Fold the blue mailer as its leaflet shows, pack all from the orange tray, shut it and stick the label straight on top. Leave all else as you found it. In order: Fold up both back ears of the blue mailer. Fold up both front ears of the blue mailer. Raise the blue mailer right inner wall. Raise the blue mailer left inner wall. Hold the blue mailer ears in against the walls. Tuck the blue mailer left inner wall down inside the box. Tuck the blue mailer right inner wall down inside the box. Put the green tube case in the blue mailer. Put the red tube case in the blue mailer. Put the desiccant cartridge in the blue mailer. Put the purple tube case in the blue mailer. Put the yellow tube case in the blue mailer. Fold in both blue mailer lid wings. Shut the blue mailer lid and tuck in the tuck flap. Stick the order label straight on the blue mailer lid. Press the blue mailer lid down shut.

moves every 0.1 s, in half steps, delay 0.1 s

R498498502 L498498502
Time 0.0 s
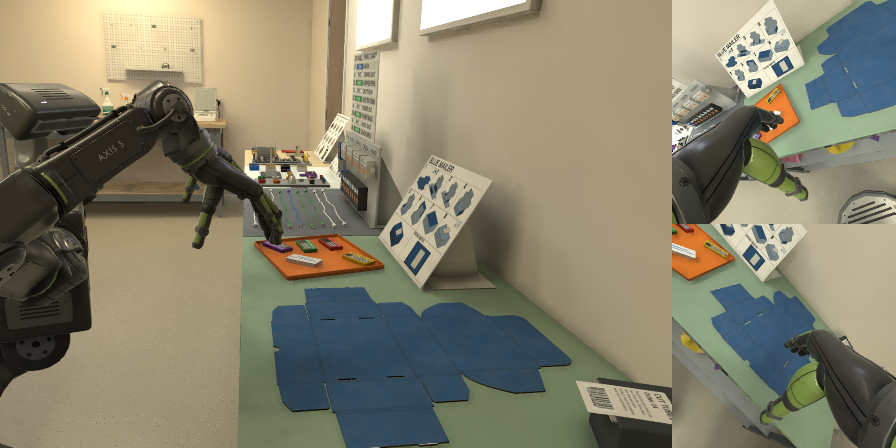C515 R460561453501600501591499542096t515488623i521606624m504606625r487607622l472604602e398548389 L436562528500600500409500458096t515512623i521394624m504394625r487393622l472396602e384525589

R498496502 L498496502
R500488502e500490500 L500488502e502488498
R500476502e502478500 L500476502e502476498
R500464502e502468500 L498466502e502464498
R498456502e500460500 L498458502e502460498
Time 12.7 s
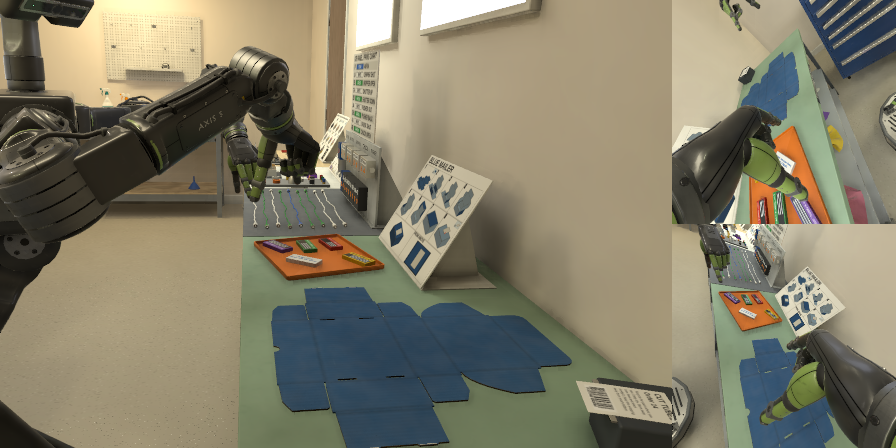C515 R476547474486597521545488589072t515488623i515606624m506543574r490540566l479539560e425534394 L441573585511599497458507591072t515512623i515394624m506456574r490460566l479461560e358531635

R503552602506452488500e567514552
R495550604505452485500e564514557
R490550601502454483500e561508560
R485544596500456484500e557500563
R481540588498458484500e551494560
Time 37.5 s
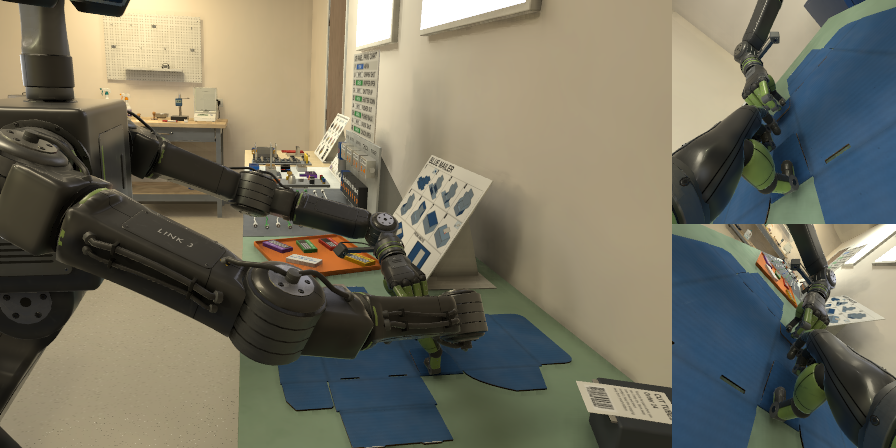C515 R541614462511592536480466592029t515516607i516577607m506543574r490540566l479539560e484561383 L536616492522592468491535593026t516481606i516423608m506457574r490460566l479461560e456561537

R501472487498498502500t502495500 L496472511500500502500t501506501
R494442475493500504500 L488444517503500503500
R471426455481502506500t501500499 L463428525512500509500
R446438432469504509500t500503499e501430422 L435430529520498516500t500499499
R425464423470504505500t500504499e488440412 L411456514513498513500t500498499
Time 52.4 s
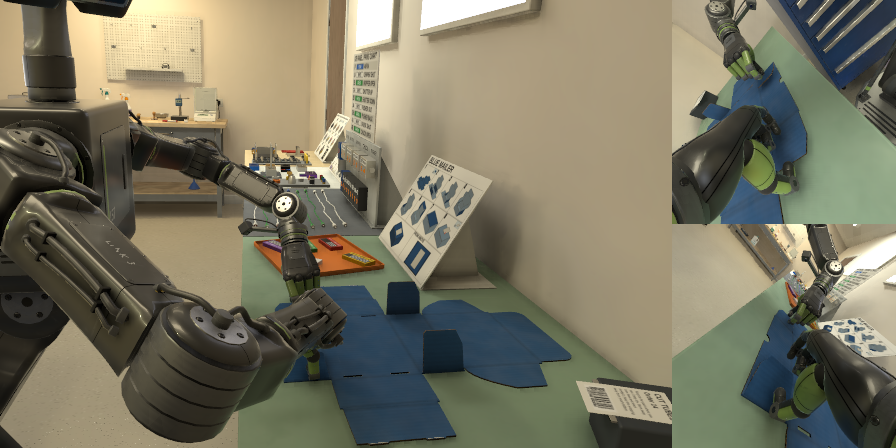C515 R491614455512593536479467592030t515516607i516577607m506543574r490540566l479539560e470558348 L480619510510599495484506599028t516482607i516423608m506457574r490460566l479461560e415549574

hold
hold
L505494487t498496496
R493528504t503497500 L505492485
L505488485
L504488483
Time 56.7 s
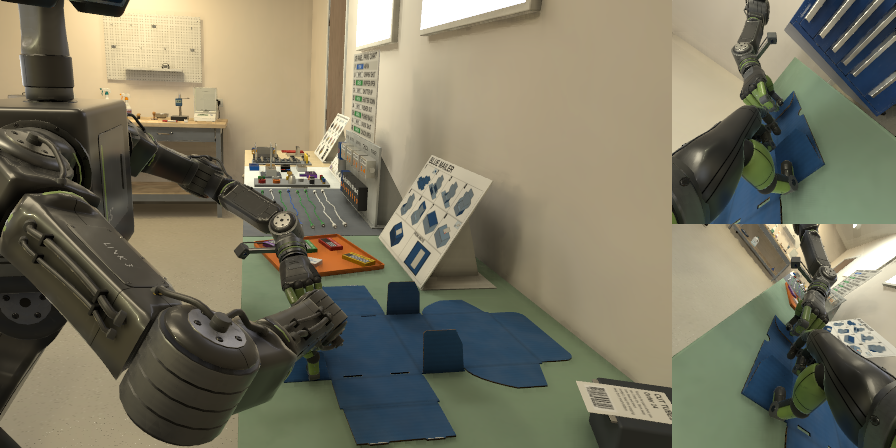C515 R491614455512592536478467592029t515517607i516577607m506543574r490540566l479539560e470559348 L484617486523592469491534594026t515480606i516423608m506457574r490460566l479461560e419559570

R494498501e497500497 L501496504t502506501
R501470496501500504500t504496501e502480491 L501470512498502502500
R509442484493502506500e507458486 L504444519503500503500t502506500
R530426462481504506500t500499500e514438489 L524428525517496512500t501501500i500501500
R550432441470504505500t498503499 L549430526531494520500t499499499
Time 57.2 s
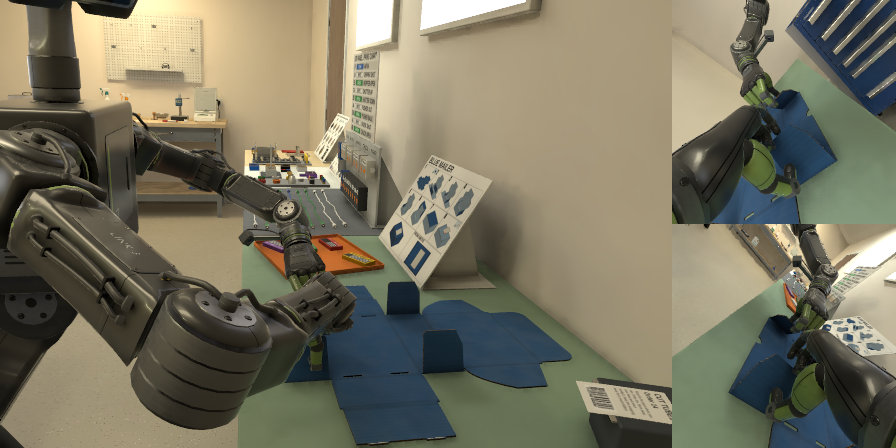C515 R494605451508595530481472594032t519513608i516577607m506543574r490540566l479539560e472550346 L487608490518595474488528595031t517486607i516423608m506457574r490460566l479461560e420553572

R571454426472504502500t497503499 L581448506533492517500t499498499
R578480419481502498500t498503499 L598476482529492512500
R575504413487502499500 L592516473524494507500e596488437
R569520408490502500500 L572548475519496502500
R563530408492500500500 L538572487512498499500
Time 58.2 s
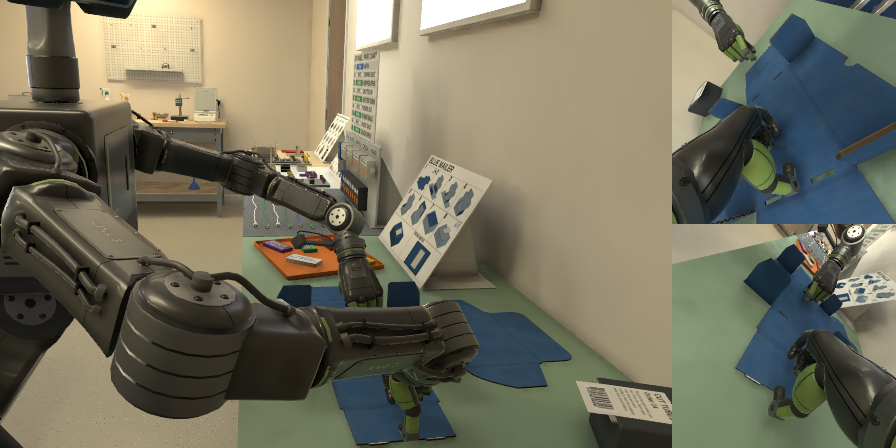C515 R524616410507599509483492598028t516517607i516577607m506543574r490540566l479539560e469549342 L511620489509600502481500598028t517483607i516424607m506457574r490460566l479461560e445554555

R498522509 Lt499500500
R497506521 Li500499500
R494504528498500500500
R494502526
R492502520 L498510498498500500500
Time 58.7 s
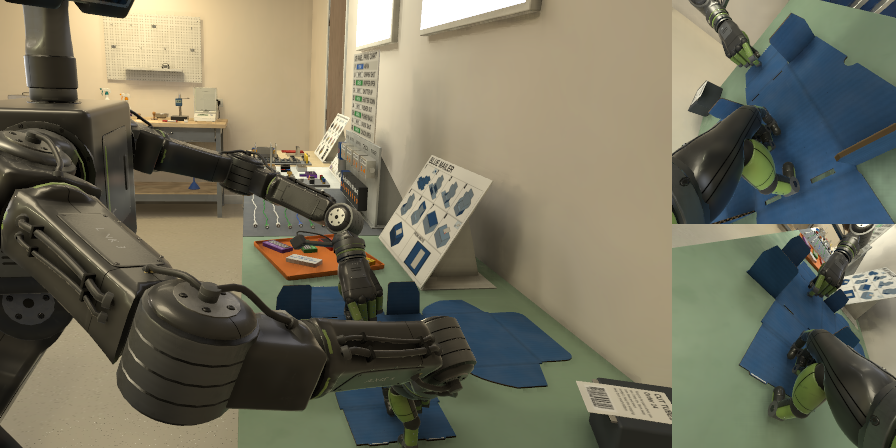C515 R524618413508599508484494598030t517515607i516577607m506543574r490540566l479539560e470551344 L511620489509600502481500598028t515483606i516423607m506457574r490460566l479461560e445554555

hold
R494504512t499502499
hold
Rt499503499
hold
R496502509 Lt501500500i500500501
R500498508t499503499 L496512501
R502494508i500499500 L496516501
R502488508t498503499 Li499499501
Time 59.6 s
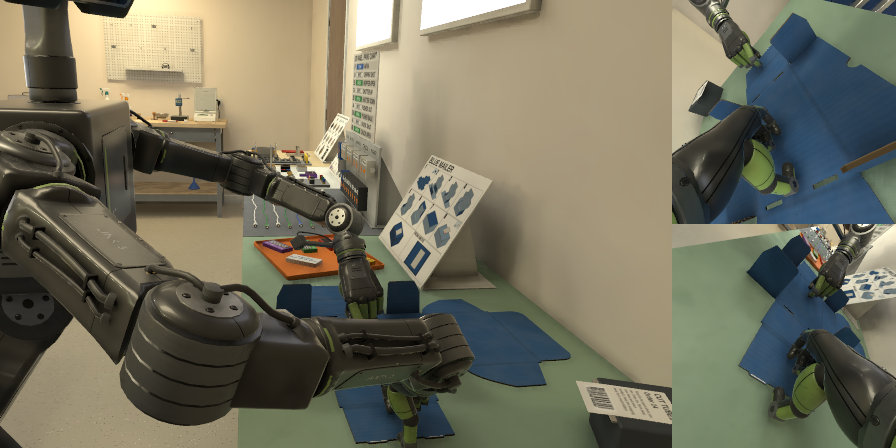C515 R524618413507599508484494598029t517516607i516577607m506543574r490540566l479539560e471551344 L511620488509600502480500598028t516483606i516423607m506457574r490460566l479461560e445554555

R502484508 Lt501501501
R500488508t498504498
hold
hold
hold
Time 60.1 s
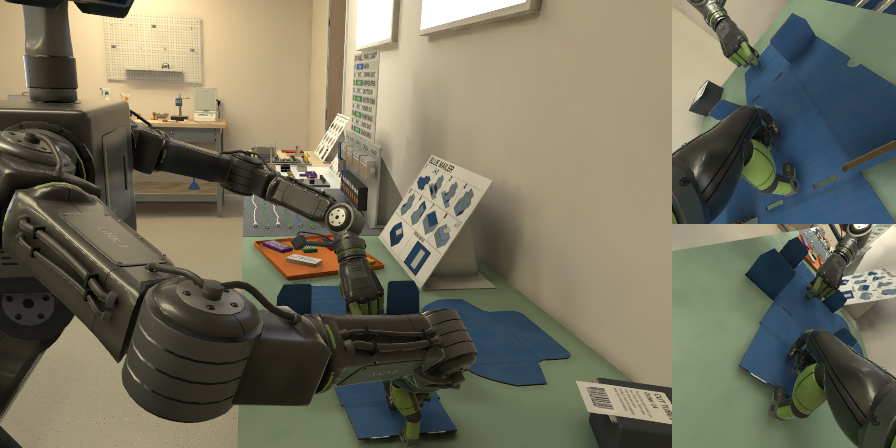C515 R525616413507599508484493598028t516517607i516576607m506543574r490540566l479539560e471550344 L511620489509600502480500598028t516483607i516424607m506457574r490460566l479461560e445554555

R498488511
R497480513
R496472517e506482501
R497470521
R496468526 Li499498501
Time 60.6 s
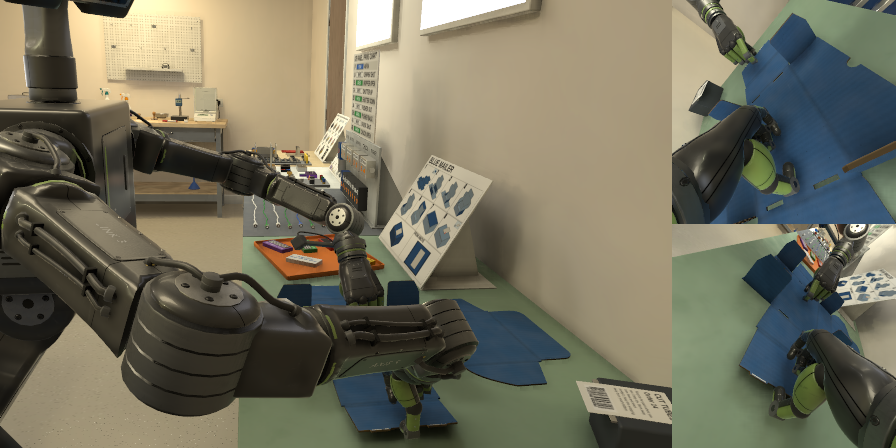C515 R525612414508599508484493598028t516517607i516576607m506543574r490540566l479539560e471547344 L511620489509600502480500598028t516483607i516424607m506457574r490460566l479461560e445554555

R494468526 L492518502
R492470528
R494476528
Rt499503498 Li499498501
R496496517
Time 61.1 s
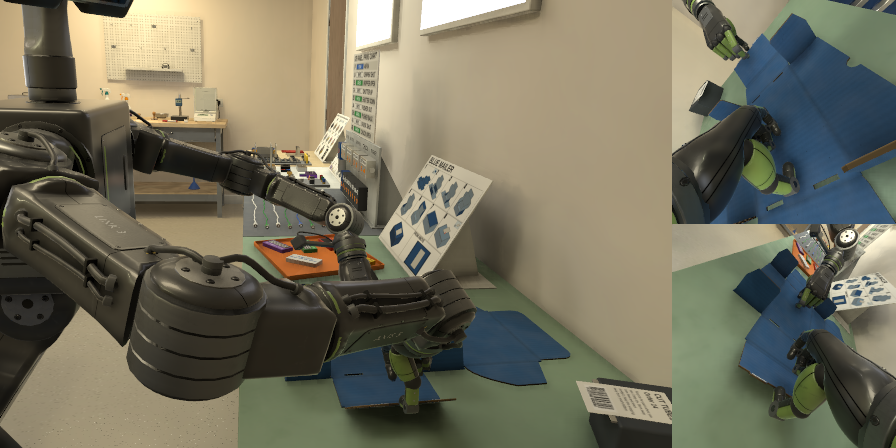C515 R524606417508599508484493598028t516517607i516576607m506543574r490540566l479539560e472545344 L511620489510600502480500598028t516483607i516423607m506457574r490460566l479461560e445554555

hold
hold
R498516490506498501500 Lt501501500i499497501
R502530471513498503500
R503540467515498503500
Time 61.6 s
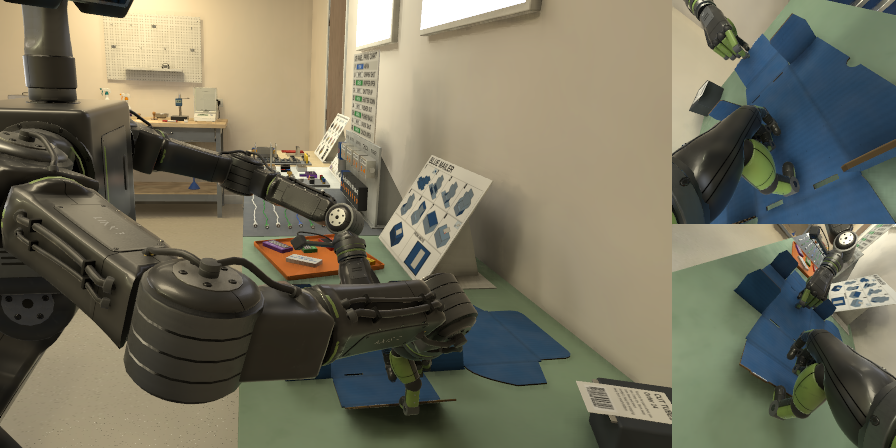C515 R525609415507599512483489598026t515519606i516576607m506543574r490540566l479539560e471548343 L511620489510600501480500598028t516483606i516423607m506457574r490460566l479461560e445554555

R503540477515498503500
R500534490513498501500t501498500
R497522503511500502500t501497501
R496510517504500501500
R496502526
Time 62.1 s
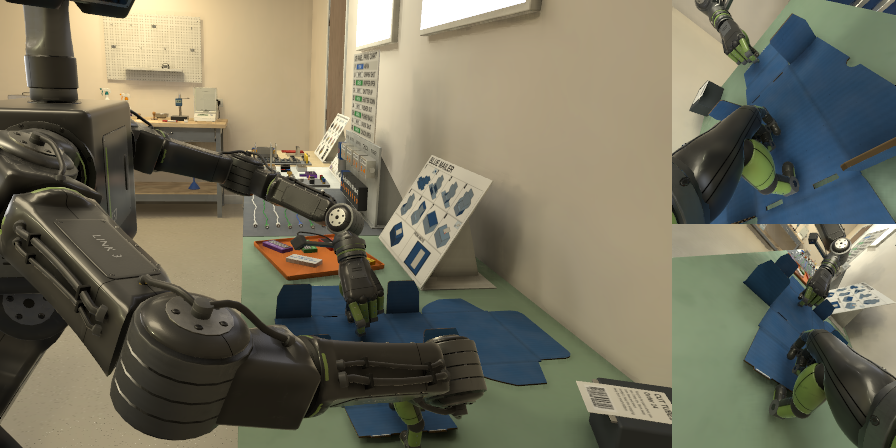C515 R525617414505597522482480596028t516517607i516576607m506543574r490540566l479539560e469554343 L511620489510600501480501598028t516483606i516423607m506457574r490460566l479461560e445554555

R494496528504498499500
R493490530508498500500 Li499498502
R492478528509498502500e507492505
R494464526t499504499e504486499 Lt501501500
R497450521498500500500e505478497
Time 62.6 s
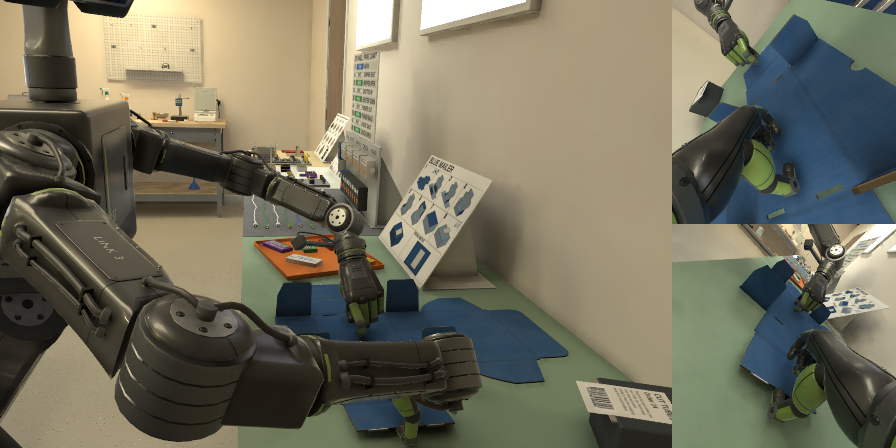C515 R524613417505596526482475595031t517514607i516576607m506543574r490540566l479539560e470553344 L511620488510600501481501598028t516483607i516423608m506457574r490460566l479461560e445554555

R495446522491500498500t499505498e507470496
R494442528487502499500
R494440536489502498500t499503499
R492436547496500499500
R490434554502498502500
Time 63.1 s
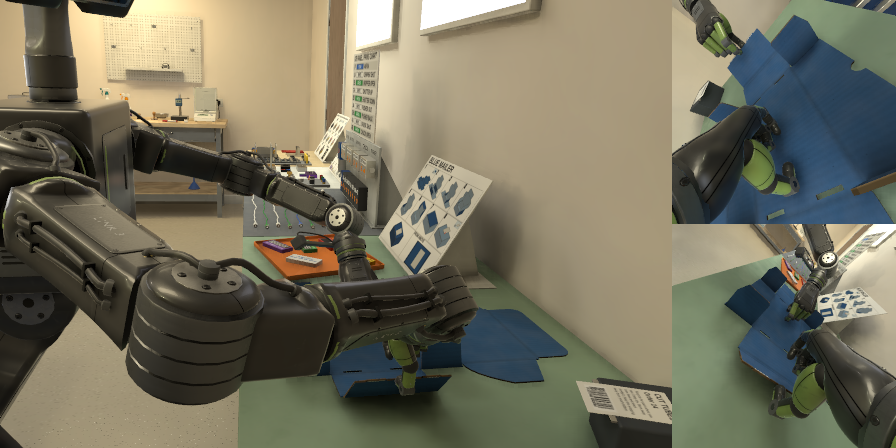C515 R523596426506598519482482597026t516519606i516576607m506543574r490540566l479539560e472545344 L511620488510600501480501598028t516483606i516423608m506457574r490460566l479461560e445554555

R490434562509498502500
R487438571513500501500t499500500e519484520
R485448577515500503500e520488524 Li499498501
R485460579517498502500t499499500
R486470583519498504500 Lt501502501
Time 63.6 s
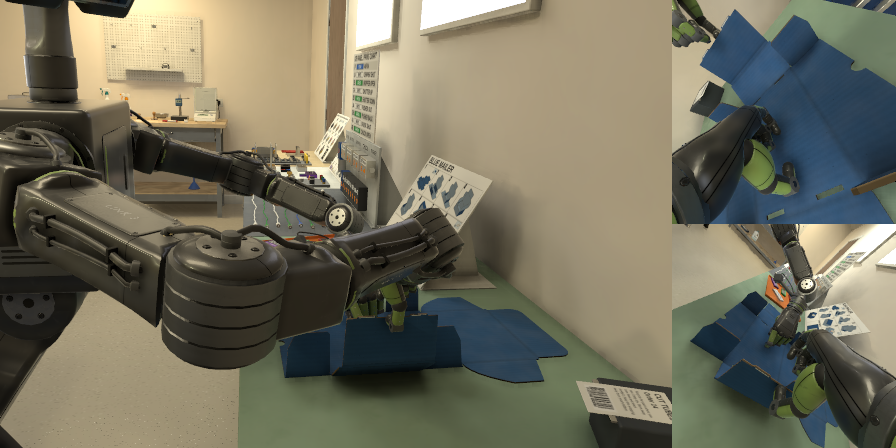C515 R520583443504595530482471594027t516518606i516576607m506543574r490540566l479539560e477542350 L511620489510600501480501598028t516483606i516423608m506457574r490460566l479461560e445554555

R486482581519498504500
R486492575521498503500t500499500
R488498564521498503500
R492500539515500501500e506514517
R498500509504500499500e500500502 Li500499501
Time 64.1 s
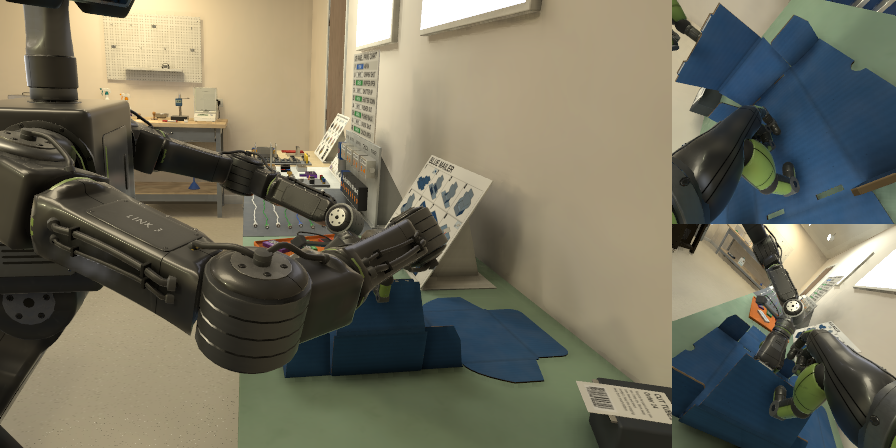C515 R517581461500589546482455587028t515517606i516576607m506543574r490540566l479539560e481548358 L511620489510600501480501598028t516483607i516423608m506457574r490460566l479461560e445554555

R504496472491500498500t500499500e497484486
R508496447481502498500
R512494427477502497500
R512488419477502497500t501499500
R512472417476502495500
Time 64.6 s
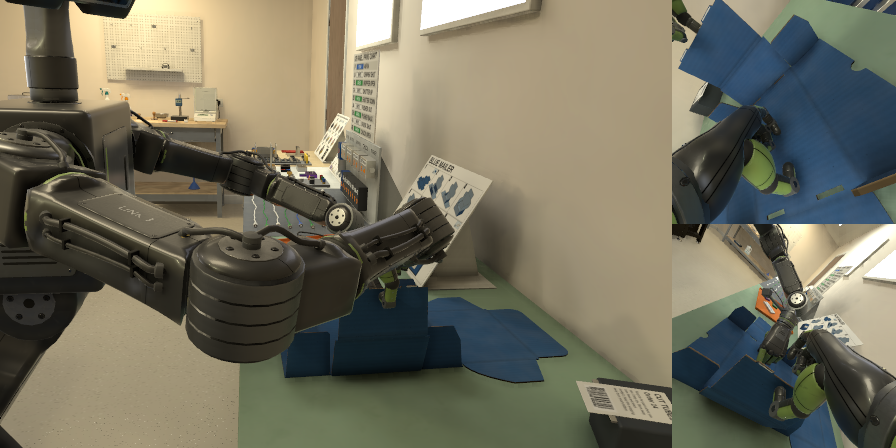C515 R520579444503595530482471594029t516516607i516576607m506543574r490540566l479539560e478542351 L511620488510600501480501598028t516483607i516423608m506457574r490460566l479461560e445554555

R512460426479502497500e487452472
R508470455485502497500t500501500e495466487
R503488485494500499500 Lt502502500i500499500
R498498500
hold
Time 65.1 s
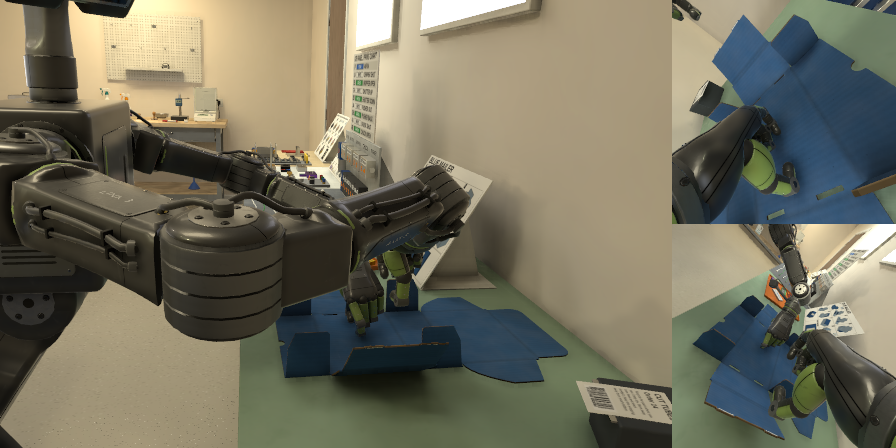C515 R521574436505597522482479596028t516517607i516576607m506543574r490540566l479539560e476536347 L511620489510600502480500598028t516483606i516423607m506457574r490460566l479461560e445554555

hold
Lt501502500
R497498503
hold
hold
R498498500 Li500500501
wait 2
Rt500499501i500503501m500500501
Rt501490509i500514505m500504512r499500506l500500501
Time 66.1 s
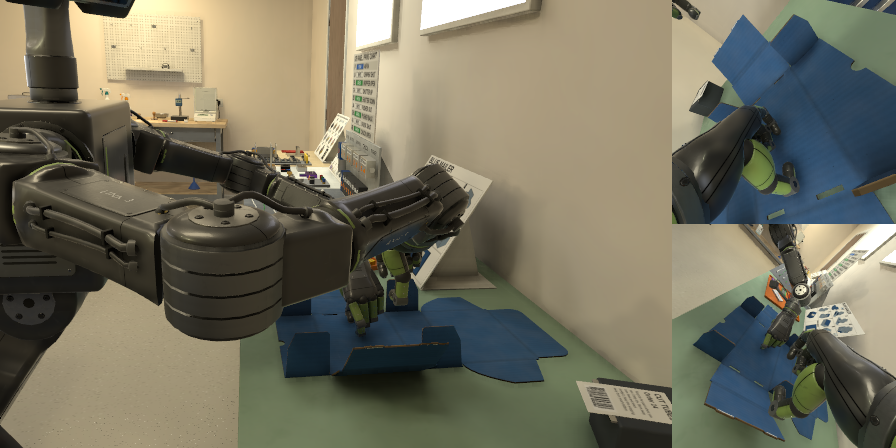C515 R521574436505597522482479596028t516517607i516576607m506543574r490540566l479539560e476536347 L511620488510600502480500598028t516483606i516423607m506457574r490460566l479461560e445554555

Rt502475513i501534506m498527535r498509529l500500515
Rt500461506i503542500m498565537r496544547l496519540
Rt497459492i505536494m499578519r496578534l492561538
Rt497472488m500555500r498572510l490581509
Rt499487491i502508496r502542493l494564483
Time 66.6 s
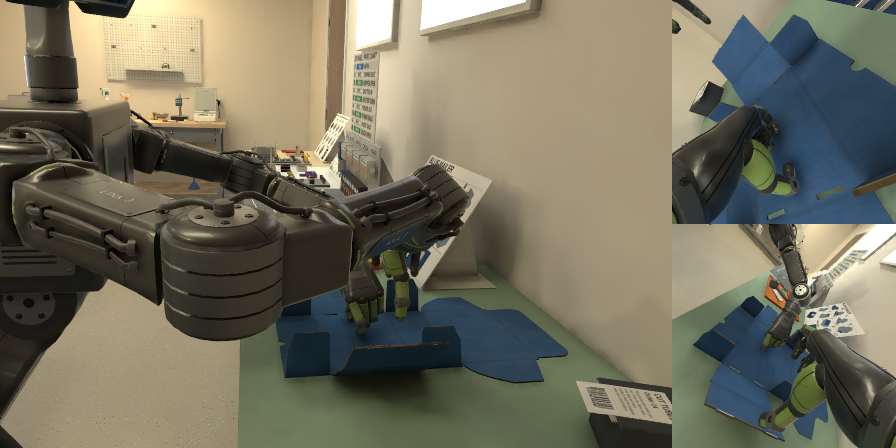C515 R521574436505597522482479596096t514470612i520628608m504621613r486610614l471596604e476536347 L511620488510600501480500598028t516483606i516423607m506457574r490460566l479461560e445554555

Rm500509496r502515494l499525484
Rt500498497r501511495l500508491
R497500513498502498500t500507506i500488510m500490509r500493507l503490509 L494508501
R492504537494502499500t500512510m500488510r500491508l502492508 L494492501t502502501
R487510569487502499500i500487510m500488509r500488509l502491508 L493470514
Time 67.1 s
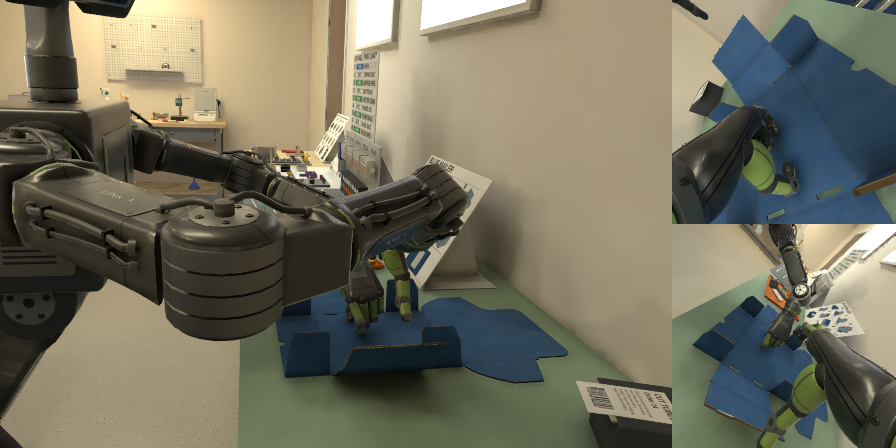C515 R520575439505598520483481597096t515470613i521621615m504620617r488620613l471615594e478535349 L511619488509600502481500598029t517484607i516423608m506457574r490460566l479461560e445554555

R483514596483504498500t500509505i500487508m500487507r500489507l500490508e543478572 L494448536t500501500
R478522610481506496500i500488507m500492505r500490506l500493506e544476586 L488450564498500498500t499499500e471474535
R478534610480506494500t500504502i500494504r500495503l500495504e540482595 L485474594496502499500t498498499i500500499e458484540
R482556592485504495500t500504502i500496502m500497502r500497502l500497502e533500589 L480494611496504499500e451496538
R486580565489502496500t500506504 L481500615496504499500e450500534
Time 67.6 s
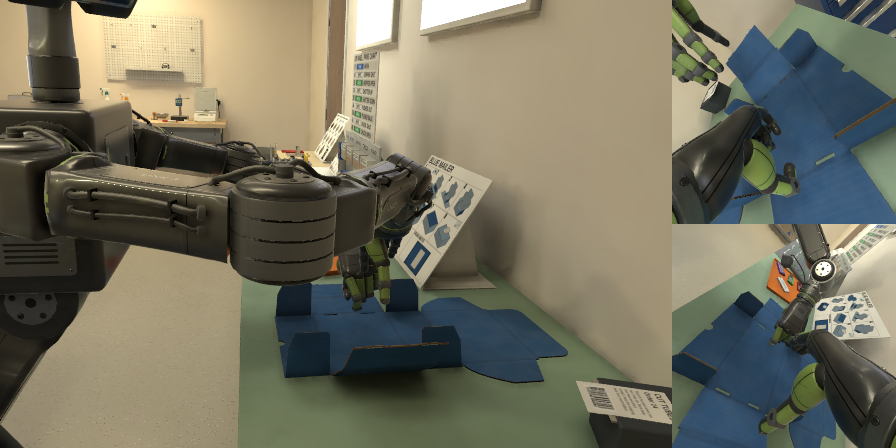C515 R516582463508600505486497599096t515480619i521608623m504609624r488609621l472607601e488531371 L509611504509600499481502598029t516483607i516423608m506457574r490460566l479461560e435549564

R492600535t500502501i500497501m500499500 L483500613496502499500e457498528
R496612511t500510502i500495502m500496501 L482502611496502499500
R498606498500502500500t500503501i501502499m500499500 L483510606
R497588497 L483526598498502500500
R497566497t500499501m500502500e497532513 L488538573
